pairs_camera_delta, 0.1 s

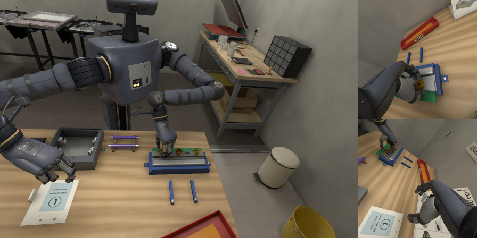R -341 153 498, -13 78 61, 99 15 2, 62, tips 15 8 125, 24 86 125, 6 86 125, -10 40 66, -22 39 60. L -76 136 788, -14 78 61, -55 -58 60, 34, tips 15 -23 124, 24 -72 125, 7 -71 125, -10 -41 66, -21 -39 60. Base. Camera 670, 13 -78 -61

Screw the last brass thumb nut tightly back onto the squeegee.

R: position x=+0 y=+0 z=+0 grip=+1 thumb thumb_x=+0 thumb_y=+0 thumb_z=+0 index index_x=+0 index_y=+0 index_z=+0 middle middle_x=+0 middle_y=+0 middle_z=+0 ring ring_x=+0 ring_y=+0 ring_z=+0 little little_x=+0 little_y=+0 little_z=+0 | L: position x=+0 y=+0 z=+0 rotation rx=+4.1 ry=-21.9 rz=-17.8 grip=+1 thumb thumb_x=+0 thumb_y=-1 thumb_z=+0 index index_x=+0 index_y=+0 index_z=+0 middle middle_x=+0 middle_y=+1 middle_z=+0 ring ring_x=+0 ring_y=+0 ring_z=+0 little little_x=+0 little_y=+0 little_z=+0 | base forward=+0 left=+0 turn_left=+0.0
